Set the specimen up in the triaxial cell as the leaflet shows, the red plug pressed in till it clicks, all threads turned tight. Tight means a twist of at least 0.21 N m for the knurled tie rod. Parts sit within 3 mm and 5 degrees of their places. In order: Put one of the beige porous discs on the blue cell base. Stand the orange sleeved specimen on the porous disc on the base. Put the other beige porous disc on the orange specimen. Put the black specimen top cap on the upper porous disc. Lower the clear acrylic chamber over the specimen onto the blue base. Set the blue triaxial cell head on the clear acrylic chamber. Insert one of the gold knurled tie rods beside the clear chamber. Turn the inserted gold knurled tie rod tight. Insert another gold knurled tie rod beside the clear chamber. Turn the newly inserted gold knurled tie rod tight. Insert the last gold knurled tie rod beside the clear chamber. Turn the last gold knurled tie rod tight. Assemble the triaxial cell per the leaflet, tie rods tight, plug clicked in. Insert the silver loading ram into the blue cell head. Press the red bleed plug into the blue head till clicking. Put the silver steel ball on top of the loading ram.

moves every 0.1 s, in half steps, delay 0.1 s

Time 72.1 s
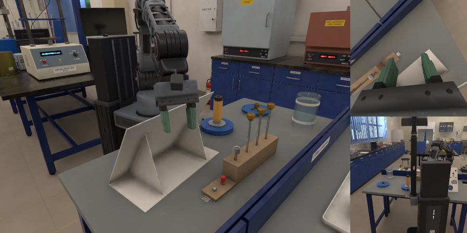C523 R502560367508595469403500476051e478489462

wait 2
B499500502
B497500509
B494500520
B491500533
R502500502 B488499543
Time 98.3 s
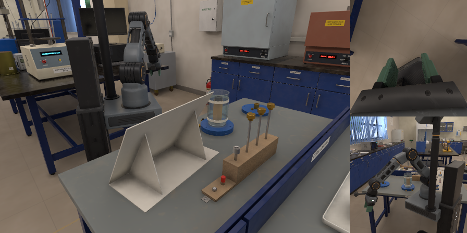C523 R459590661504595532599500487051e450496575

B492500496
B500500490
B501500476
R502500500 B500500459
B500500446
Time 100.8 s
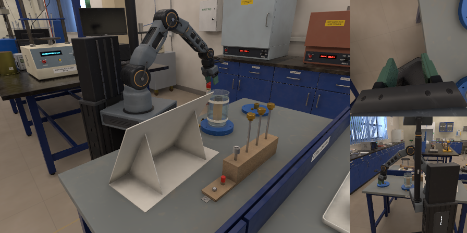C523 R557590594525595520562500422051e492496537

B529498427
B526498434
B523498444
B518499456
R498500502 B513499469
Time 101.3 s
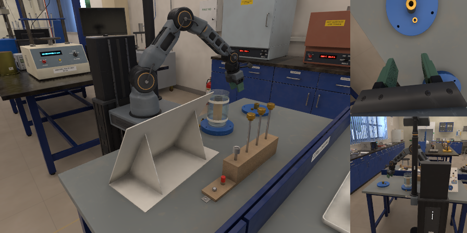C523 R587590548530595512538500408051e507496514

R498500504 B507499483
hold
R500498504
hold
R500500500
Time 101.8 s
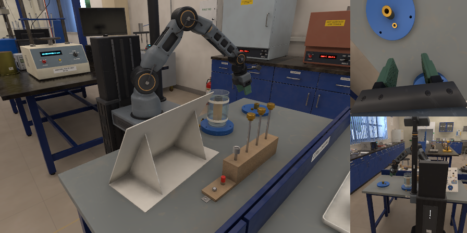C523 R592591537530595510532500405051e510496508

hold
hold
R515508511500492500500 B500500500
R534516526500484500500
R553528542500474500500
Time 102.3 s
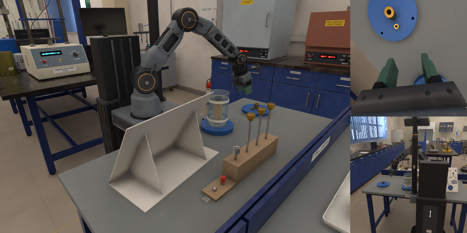C523 R593591538530595511534500406051e511497509

R565534551500468498500
R572538555500464498500
R574540557502464498500
R565544551502470500500
R551548540500476498500
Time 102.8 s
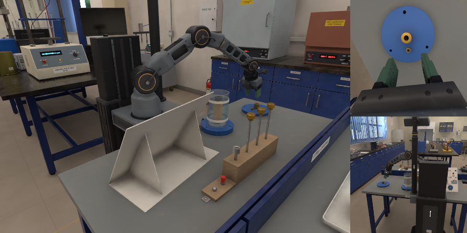C523 R612601553525595521562501421051e526515515

R532546524500486498500
R517538513
R508520505
hold
R500498500
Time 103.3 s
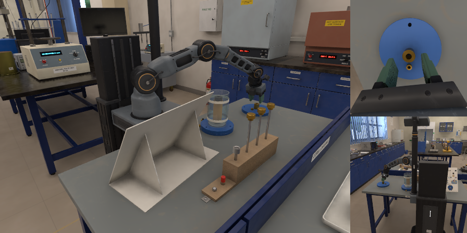C523 R618611558523594523568501427051e533531518

hold
R500502500
R504514502
R506528506
R507538511
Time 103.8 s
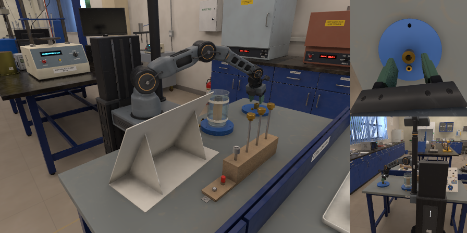C523 R618612558524594523568501427051e533531518

R509538511
R509534509
R508526507
R504514502
R500504500
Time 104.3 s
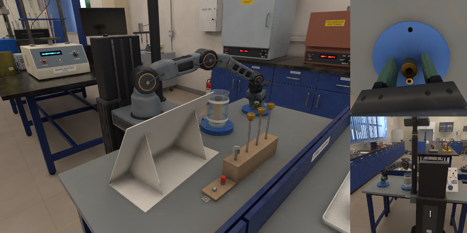C523 R620621561524594523568501427051e536541520

hold
R500500500500498500460
R500500500500498500460
R500500500500500500460
hold
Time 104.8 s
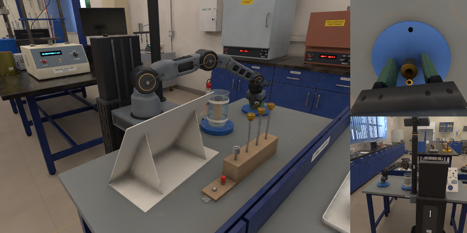C523 R620622561523594523569501427051e536542520

hold
R500500500500500500460
R500500500500500500465
hold
hold
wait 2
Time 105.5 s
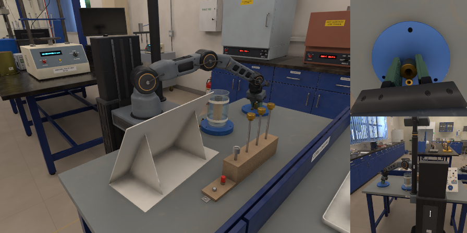C523 R620621561523594523569501427029e536542520

hold
R500478500
R498456500
R494428496500504498500
R483412485502510498500
R468408472502518498500
R453408459500526500500
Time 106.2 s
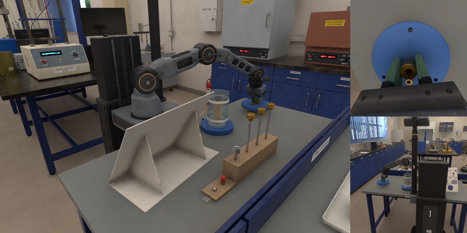C523 R619611560524594522566501425029e533532519

R441412454500528500500
R441412452500530500500
R443414452500530500500
R443414452500530500500
R439414452500530500500
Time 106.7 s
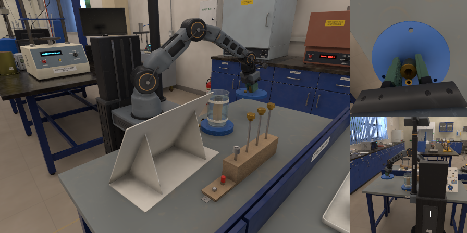C523 R605589548530594515545500410029e519505513

R439416452500532500500
R435422447500532500500
R432432443500532500500
R424442439500534500500
R420452436500534500500
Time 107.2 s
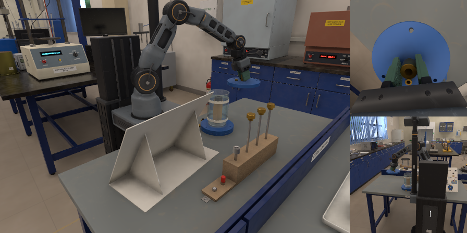C523 R589570534533594505517499401029e499489505

R416466434500532500500
R416478432500532500500
R414486432500532502500
R414492434500530502500
R418498436498530500500
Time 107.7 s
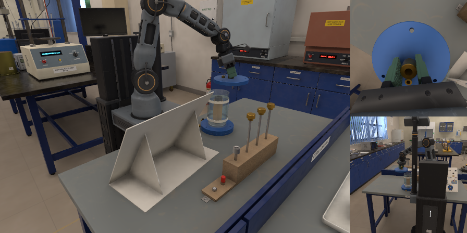C523 R567563517533594495487499401029e477480497

R430504443498528500500
R452514463500518500500
R477522482
R494514496
hold
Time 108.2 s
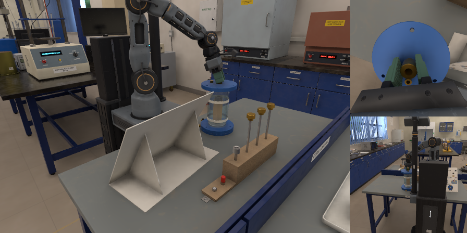C523 R552567505532594488468499405029e464479493

R498494500
hold
hold
R500496500500494500500
R500498500500490500500
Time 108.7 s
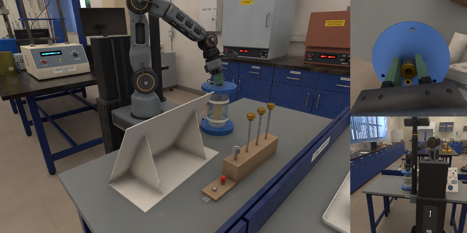C523 R552568505532594488469499405029e464479493

R498504500500492500500
R498510500
R498514500
R498512500
R498504500
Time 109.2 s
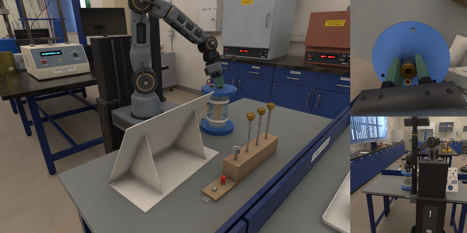C523 R552572505532594490473499404029e466479493

hold
hold
R498494500
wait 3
R500500500500500500513
R500502500
hold
R498504500
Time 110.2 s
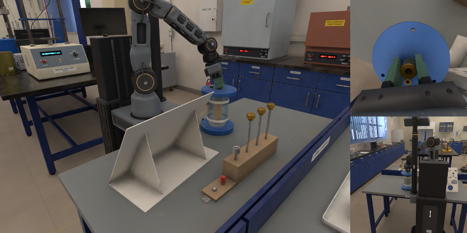C523 R552572505532594490473499404029e467479494

hold
hold
R500500500
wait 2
R492478501
R486454499500498500500
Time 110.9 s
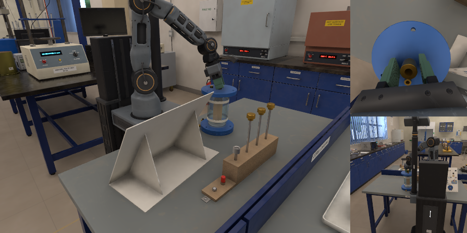C523 R552573505532594490473499404042e467479494

R493438481500492504500
R511438457501488508500
R533456432501482512500
R548474415499478514503
R556486408499476516500
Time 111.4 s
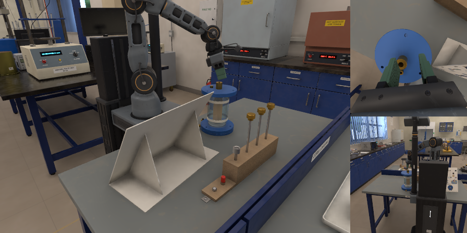C523 R554559497528596494482499402042e462479493

R559488406499476516500
R559492404499476516500
R559500404497476514500
R557506406497476514500
R557510406499476514500
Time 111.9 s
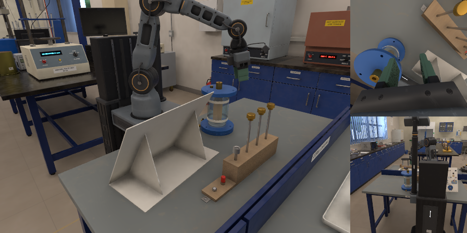C523 R569557473514599499504498400045e482482489

R557516406499476516500
R556520408497476514503
R552530415497478514500
R543540431499482512500
R527544456
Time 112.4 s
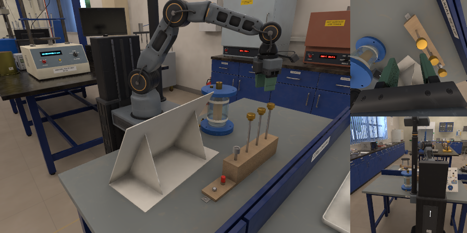C523 R583560451502600501524500403045e506493477

R511540481498496502500
R500522498
R500508502
hold
hold
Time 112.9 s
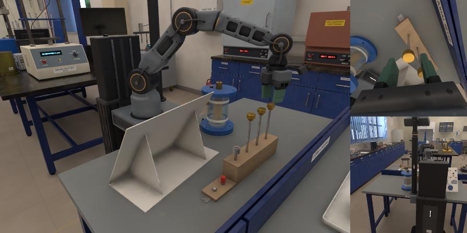C523 R588569443497600500531501405048e512499473

R500518502
R500534502
R500540500
R500532500
R500518500
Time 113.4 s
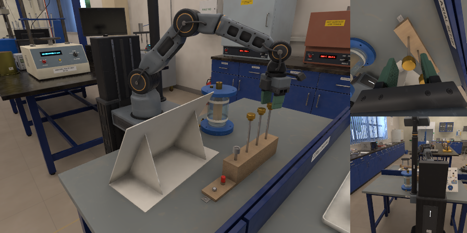C523 R588576443497600500531501405048e513500472

hold
hold
R500498500500500498460
R500500500500500498460
R498500500500500500460
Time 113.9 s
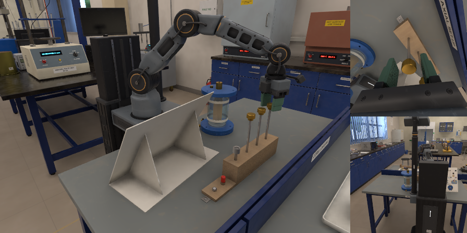C523 R588577443498600500531501405048e513501472

hold
R500500500500500500460
R500500500500500500467
hold
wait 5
R500478500
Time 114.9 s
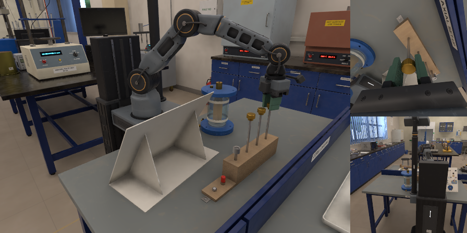C523 R588577443498600500531501405027e513500472

R500454500
R500434500
R500428500
R500428500
R500426502
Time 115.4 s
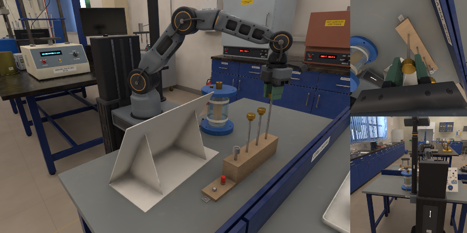C523 R588567443498600500531501405027e511498473

R499432516500492500500
R500440532500482500500
R498444552500472500500
R498444564500466500500
R495444572500462500500
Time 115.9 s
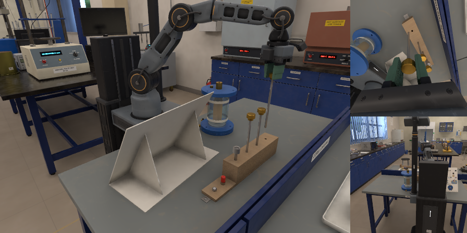C523 R588548449498600500542501409027e508495477

R497446570502462500500
R497446570502462500500
R497446570500464500500
R495448570500464500500
R493450570500462500500
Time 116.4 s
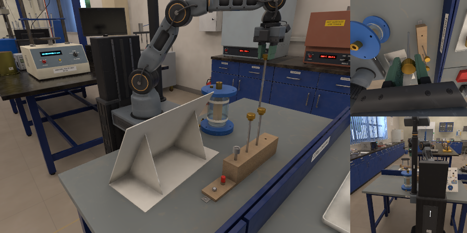C523 R587533468498600500570501429027e504491484

R489452567500462500500
R483458569500464500500
R477462569500464500500
R471468566502462500500
R466474564502462500500
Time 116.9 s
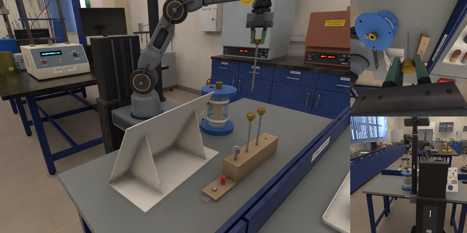C523 R583521487498600499590501457027e501488491

R458480563500464500500
R451486565500464500500
R446490562500462500500
R442494562500462500500
R438496562500462500500
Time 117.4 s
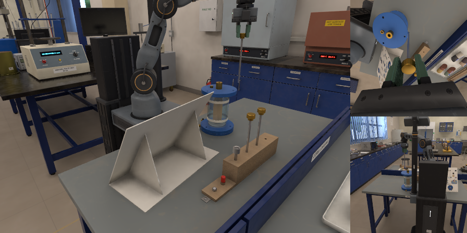C523 R571517504498600499600502491027e489483495

R436498562502464500500
R438500560502464500500
R444506552500466502500
R455514543500472502500
R474526526500484500500
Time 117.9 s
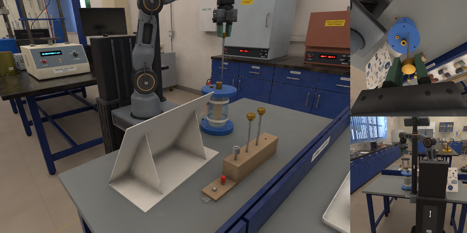C523 R554517519499600499597502525027e475480496

R489530511500494500500
R498520504
hold
hold
hold
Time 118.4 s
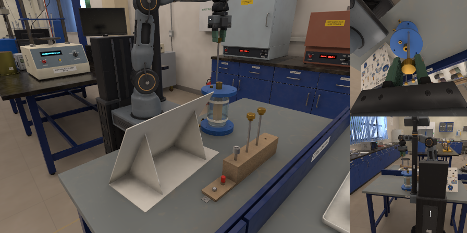C523 R551522523498600499595502532027e472480496

R500500498
R498504498
R498508496
R498508496
R500508498
R500508500
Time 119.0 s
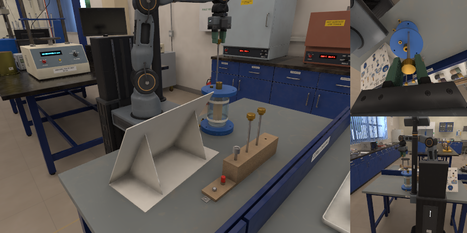C523 R551524523498600499595502532027e471480495

R500508500
hold
hold
hold
R500522500
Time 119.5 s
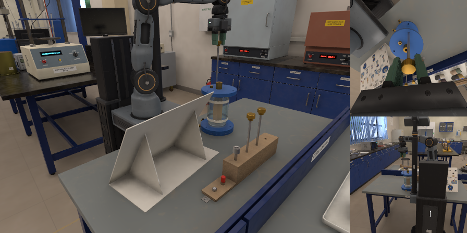C523 R551526523498600499595502532027e471480495

R502546500500500502500
R504564500
R502576500500500502500
R500586500
R498594500
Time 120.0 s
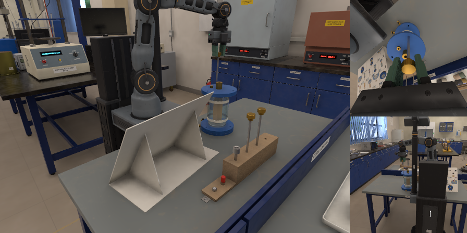C523 R551541523497600499595503532027e473480496

R498598500
R498596500
R498584500
R498570500
R498548500
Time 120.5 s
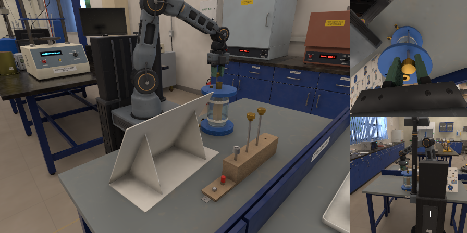C523 R551566523497600499595503532027e478481498

R500526500
R500514500
R498514500
R500508500
hold
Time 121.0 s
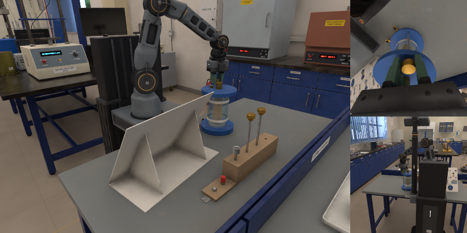C523 R550573523497600499595503532027e481481499

hold
R502500498
hold
R500500498500500500500
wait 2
R498500498500544498500
R498500498500590498500
R500500498500608500500
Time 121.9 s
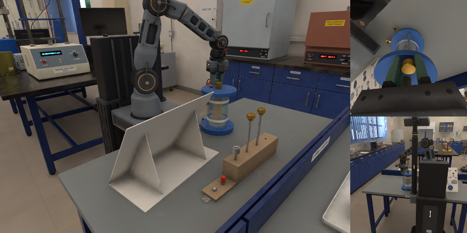C523 R550573523498600499598503521027e481481499

R500500498500612500500
R500500498498612500500
R500500498498610500500
R500500498498612500500
R500500498500608500500
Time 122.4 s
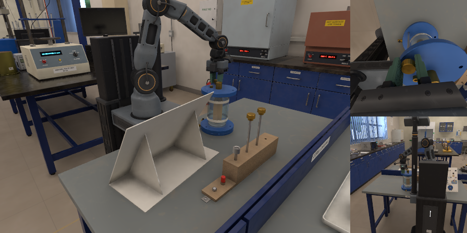C523 R550573523498600499570501428027e481481499

R500500498500610500500
R500500498498610500500
R500500496498608500500
R500500496500610500500
R500500496498610500500
